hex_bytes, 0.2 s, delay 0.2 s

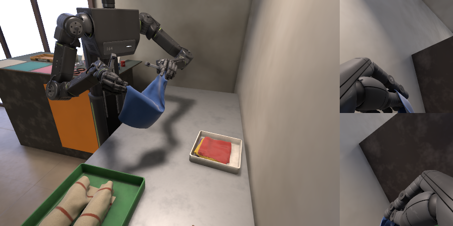R -150 231 623, 89 22 -39, -32 -27 -91, 0, tips 11 39 103, 18 36 103, 3 46 107, -10 38 102, -24 40 92. L -20 226 725, -13 39 -91, -42 81 41, 0, tips 12 -41 104, 20 -45 106, 2 -39 105, -10 -38 102, -23 -39 92. Base. Camera 1383, 1 48 88, 100 -3 0

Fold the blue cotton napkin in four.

7597D781087A80A7F9FFF8008008008008008008008008008008008008008008007F57647787B1799909FFF800800800800800800800800800800800800800800800800800800
